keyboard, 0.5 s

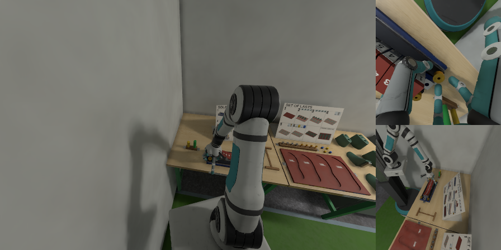R 160 783 479, -11 99 -5, -93 -8 36, 48, tips 0 -32 146, 112 -36 129, 19 26 147, -19 26 146, -111 -36 130. Base. Camera 1634, 0 69 72, 100 0 0

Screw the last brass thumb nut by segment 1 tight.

> a1 r17
